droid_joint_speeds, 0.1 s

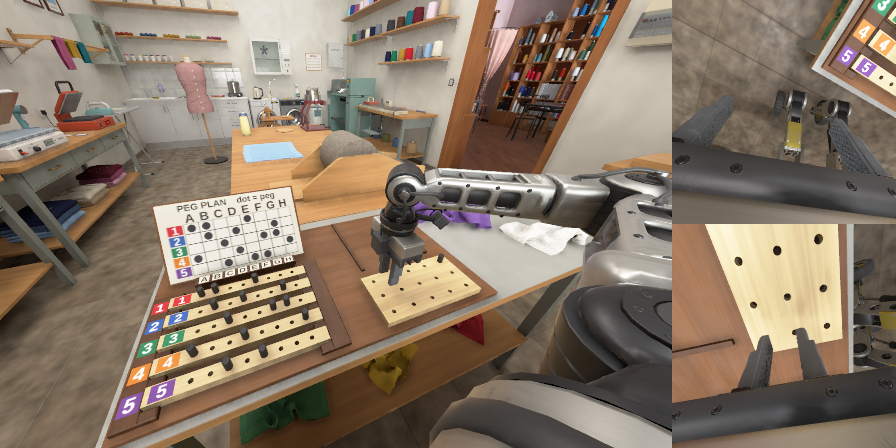R joints 78 86 -79 124 -92 89 -36, 330 -353 79, 0 0 -100, -97 26 0, 28. L joints -29 129 39 127 120 -74 55, 333 228 183, 0 0 -100, 0 -100 0, 110. Torso joints 345. Base. Head -36 33. Camera 112 -52 438, 68 -49 -55, -59 -81 0

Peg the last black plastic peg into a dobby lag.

[-0.09, 0.42, 0.04, -0.45, 0.08, -0.10, -0.86, 0.74, 0.00, 0.00, 0.00, 0.00, 0.00, 0.00, 0.00, 0.00, 0.000, 0.000, 0.000, 0.00, 0.00, 0.00]
